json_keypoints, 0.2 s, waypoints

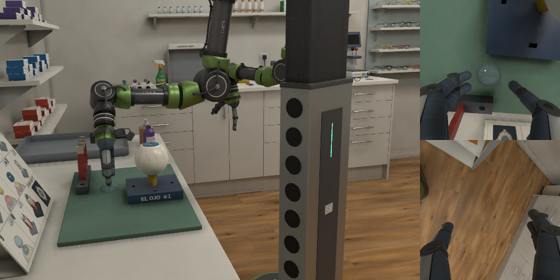R 538 -221 59, 42 0 -91, 91 0 42, 126, tips 0 -75 146, 12 74 147, -12 74 147. L 181 618 59, 0 0 -100, -86 51 0, 65, tips 0 42 145, 12 -40 147, -12 -40 146. Base. Camera -913 1221 448, 71 -66 -23, -68 -73 -2
{"right": {"points": [487.8, -221.6, 168.2, 472.0, -221.4, 28.7, 604.5, -221.5, 90.0], "thumb": [0.0, -74.9, 145.6], "index": [11.5, 73.7, 146.7], "middle": [-11.5, 73.7, 146.7]}, "left": {"points": [180.5, 618.3, 178.9, 144.3, 639.6, 58.7, 217.5, 596.8, 59.0], "thumb": [0.0, 41.6, 145.3], "index": [11.5, -40.3, 146.5], "middle": [-11.5, -40.3, 146.4]}, "base": [0.0, 0.0, 0.000]}

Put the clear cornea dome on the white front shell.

{"right": {"points": [487.9, -221.7, 168.2, 472.0, -221.5, 28.6, 604.6, -221.6, 90.0], "index": [11.5, 73.6, 146.8], "middle": [-11.5, 73.6, 146.8]}, "left": {"points": [180.6, 618.8, 159.9, 145.0, 639.9, 39.5, 218.5, 596.9, 40.4], "thumb": [0.0, 41.9, 145.3], "index": [11.5, -40.7, 146.5], "middle": [-11.5, -40.6, 146.4]}, "base": [0.1, 0.0, 0.000]}
